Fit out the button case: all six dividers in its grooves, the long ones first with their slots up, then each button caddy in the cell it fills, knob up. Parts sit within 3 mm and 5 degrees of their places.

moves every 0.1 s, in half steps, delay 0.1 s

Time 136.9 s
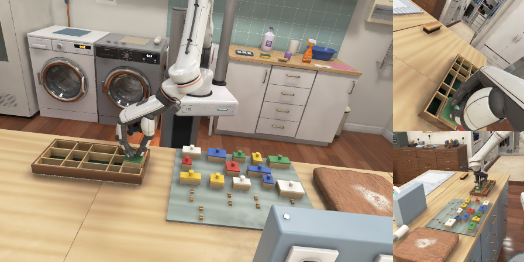C528 R466624433500600497400500504004t522554677i534579678m508581678r486561580l469560572e508493517

R499508502
R499508502
R501510503
R501510503
R499508502
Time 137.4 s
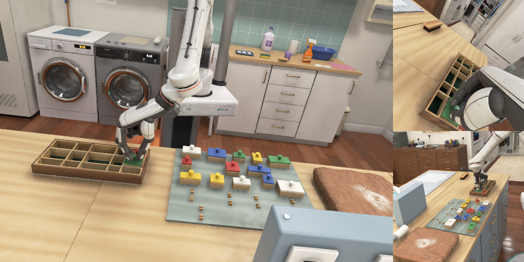C528 R466627433500600497400500505004t522554677i534579678m508581678r486561580l469560572e508494515

R499506502
R499508502
R501508503
R501508503
hold
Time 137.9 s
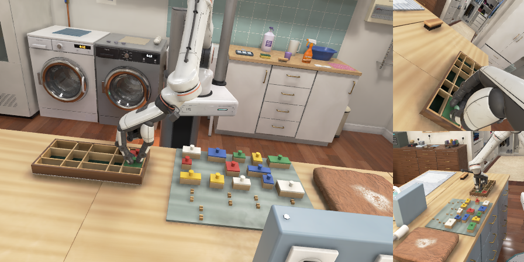C528 R466629433500600497400500505004t522554677i534579678m508581678r486561580l469560572e508495514

R499498502t500513495i498493497m500492496
Rt500514495
hold
Ri499494498
hold
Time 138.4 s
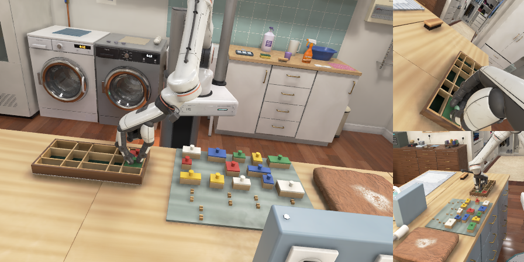C528 R466629433500600497400500504004t521554676i534578678m509581677r486561580l469560572e508495514

hold
Rt500511497i499496499m500494498
Rt500504499i499499499m500498499
Rt500499500i500501500m500501500
Rt500499500i500501500m500501500
Rt500498500i500501500m500502500
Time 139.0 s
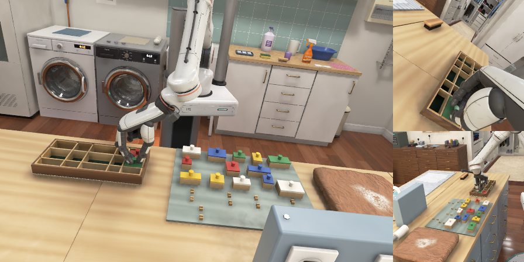C528 R466629433500600497400500504007t521552677i534580678m509582678r486561580l469560572e508495514

Rt500498500i500502500m500502500
Rt500495500i500505500m500504500r500499502l500499502
Rt500495500i499506500m500505500r500496505
Ri499504500m500503500r500497508l500498505
Rm500499500r500499506l501497508
R502496501t500497500m500498500r500500504l501498505
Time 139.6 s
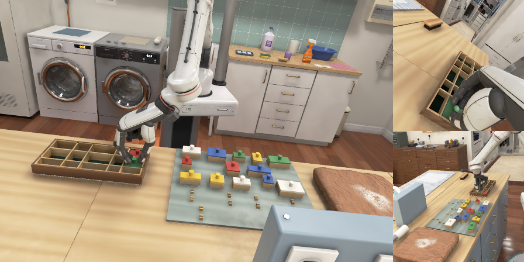C528 R466629433500600497400500505016t521549676i533586678m509588678r486557586l468558576e508495514

R504478501r500500503l501500502
R508458501t500497501r500500503l501500502
R535452498t500499500r500500503
R564462493t500501500r500500503l500500502
R589478489r500500503l500500502
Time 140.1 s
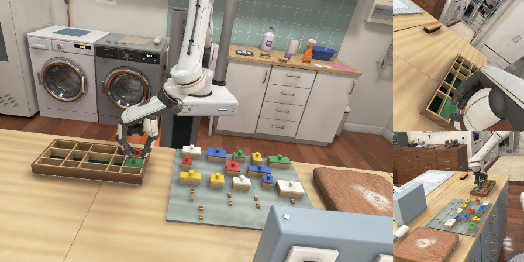C528 R471621432500600497400500505018t521546677i533586678m509586678r486557591l470556582e511492518

R601494489503498499500
R606500489
R603500490l501499501
R603500490501498498500
R604500488
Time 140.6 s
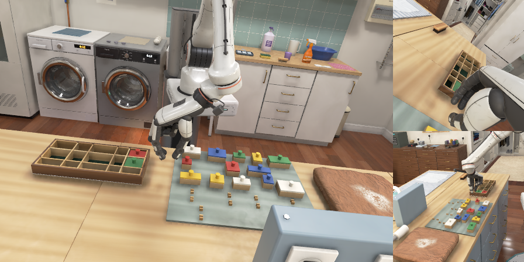C528 R501619429499600498400499504017t521547676i533586678m509586678r486557594l470556584e521494516

R604502488
R601502489501498498500
R604500488
R604500488501498496500
R601500489
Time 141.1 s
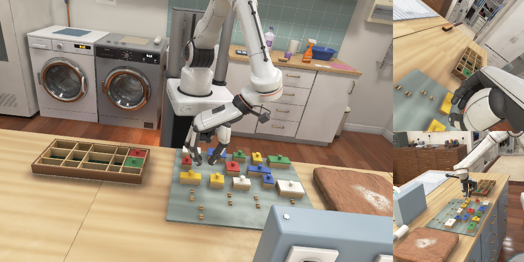C528 R530619426499600498400499502017t521547676i533586678m509586678r486557594l470555584e532499511

R597500490501498498500
R586502490
R573508492501498498500
R551516495
R530522498
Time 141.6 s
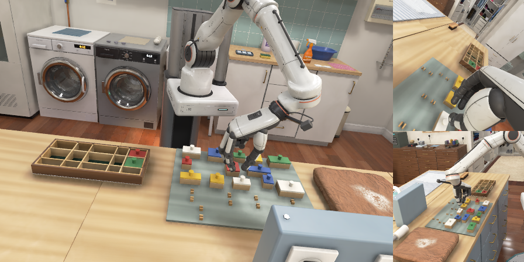C528 R552621423499600499400499502017t521547676i533586678m509586678r486557594l470555584e543506507

R511516500
R502504501
R497498501
hold
hold
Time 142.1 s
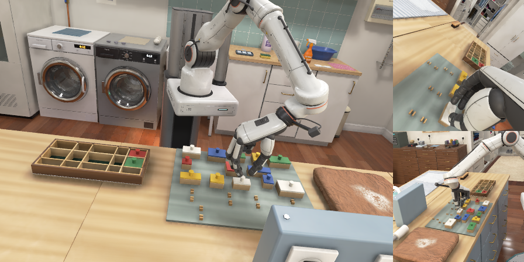C528 R554623423500600499400500501017t521547676i533586678m509586678r486557594l470555584e544507506

hold
hold
R496498501
hold
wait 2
R501504504
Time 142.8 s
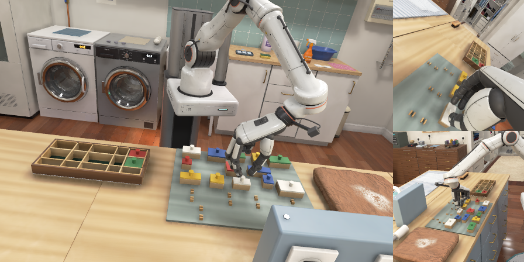C528 R554623423500600499400500501017t521547676i533586678m509586678r486557594l470555584e544507506

R501512504
R499518502
R499522502
R499518502
R497512501
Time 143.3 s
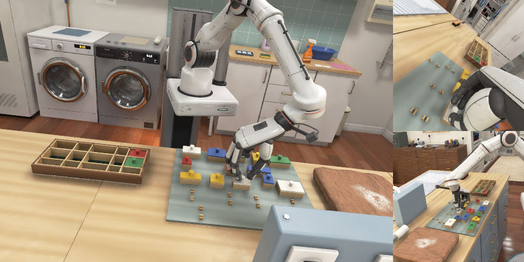C528 R554629423500600499400500501017t521547676i533586678m509586678r486557594l470555584e545509505

R497506501
hold
hold
Rt500502500i500497500m500497500
Rt500504500i500495500m500495500
Rm500495500
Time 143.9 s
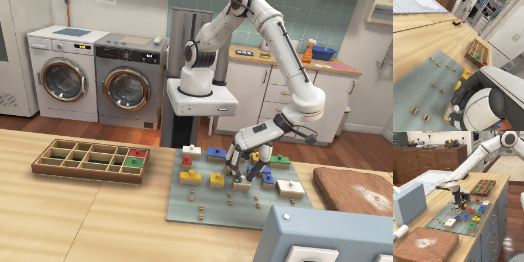C528 R554629423500600499400500501014t521548677i533583678m509583678r486557594l470555584e545509504

Rt500505500i500495500m500499500
Rt500504500i500499500
Rt500504500
Rt500501499i500498499m500499499
Rt500506498i499494498m500495498r500500499l500500499
Rt501513496i499491497m500492497r500500496l501500496
Rt502517494i498490497m499491496
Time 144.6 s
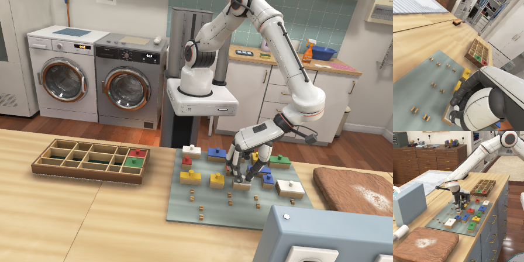C528 R554629423500600499400500501007t521552676i534580678m509581678r486557593l470555584e545509504

Rr500500496l501501496
Rr500500496l501501496
Rm500493497r500500496
Rr500501496l500501497
Rr500501496l500501497
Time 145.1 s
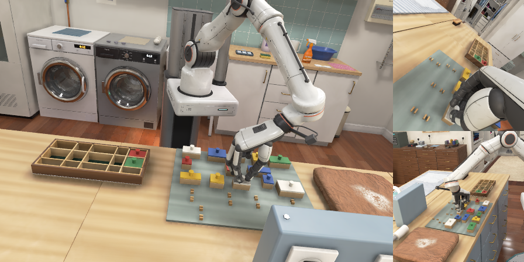C528 R554629423500600499400500501004t522554676i534579678m508580677r486557586l470557577e545509504

hold
R497496501t501515495r499501496l500501497
R497482501
R497462503
R489442502r500502498l500501499
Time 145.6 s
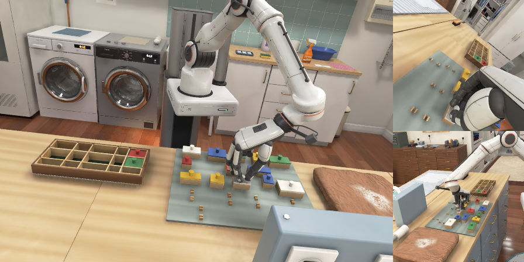C528 R554627423500600499400500501004t521554676i534579678m509580677r486558581l469558573e544508506

R474432501
R442446501
R413468501
R398486500r499501499
R396494499
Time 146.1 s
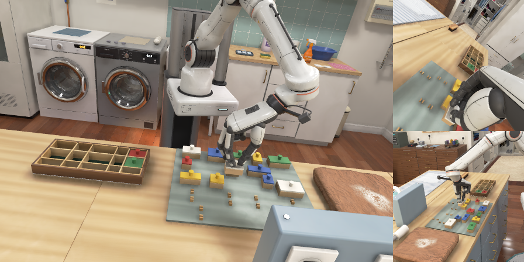C528 R537614423501600499400501501004t521554676i534579678m509580677r486560580l469559572e534499511

R396498501
R394498500497500501500
R394498500
R394498500
R396498501
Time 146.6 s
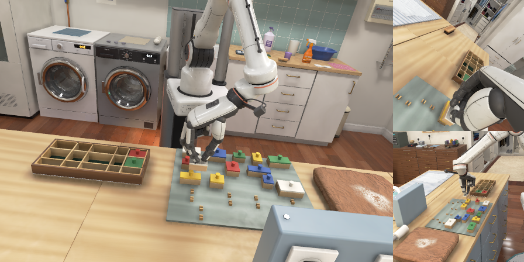C528 R511614422501600498400501501004t521554676i534579678m509580677r485561579l469559572e523495514

R396498501
R396498501
R396498501
R397498502497502501500
R406500501
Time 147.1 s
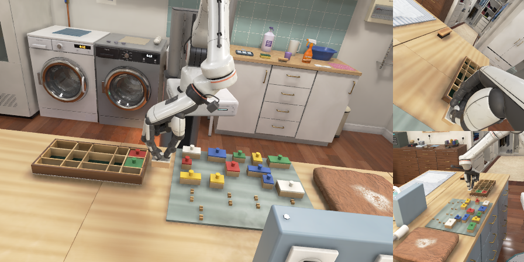C528 R483614422501600498400501501004t521554676i534579678m509580677r485561579l469559572e513494515

R419506501
R438514501
R461522501
R483524500
R496516501
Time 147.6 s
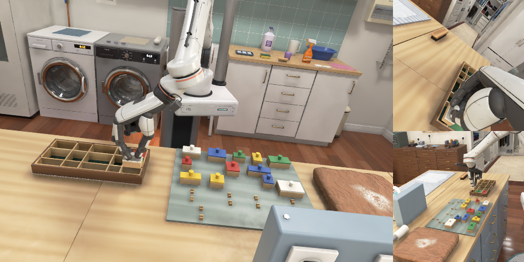C528 R466618421501600498400501501004t521554676i534579678m509580677r485561579l469559572e507496512

R499504502
hold
hold
hold
hold
R501498503
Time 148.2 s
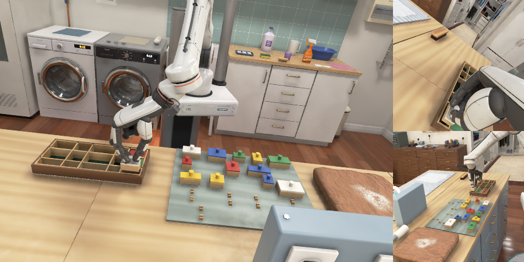C528 R465620422500600497400501502004t521554676i534579678m509580677r485561579l469559572e507496512

hold
R502498501
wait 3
R499500504498498499500
R499504504496494499500
R499506504496494499500
